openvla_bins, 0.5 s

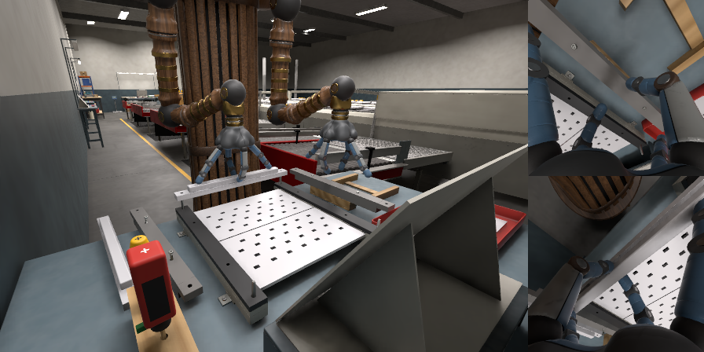R -98 0 884, 0 94 33, 56 27 -78, 18, tips 0 -19 178, 139 0 163, 0 19 179, -139 0 164. L 269 -32 936, 0 94 33, 83 -19 53, 54, tips 0 36 179, 144 0 160, 0 -37 179, -140 0 163. Base. Camera 420, 0 -94 -33

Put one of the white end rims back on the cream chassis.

128 135 130 127 128 128 4 128 128 128 128 128 128 128 128 128 128 128 128 128 128 128 128 128 128 70 128 128 128 128 128 128 128 128 128 128 128 128 128 128 128
